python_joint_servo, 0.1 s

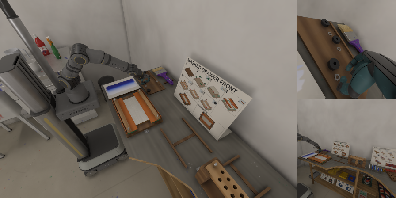R joints 49 37 35 100 11 18 -49, 556 -107 33, 2 0 -100, 97 26 2, 8, tips 14 24 90, 15 54 91, 5 36 62. Torso joints 512. Base. Camera 228 -887 703, 28 65 -71, 89 -45 -5
arm.servo_j([0.852, 0.638, 0.612, 1.746, 0.185, 0.320, -0.859])
arm.gripper.move(0.008)
arm.move_thumb(0.014, 0.024, 0.090)
arm.move_index(0.015, 0.054, 0.091)
arm.move_middle(0.005, 0.036, 0.062)
torso.move(0.512)
base.move(0.000, 0.000, 0.000)

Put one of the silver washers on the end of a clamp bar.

arm.servo_j([0.848, 0.693, 0.606, 1.751, 0.175, 0.269, -0.879])
arm.move_index(0.014, 0.054, 0.091)
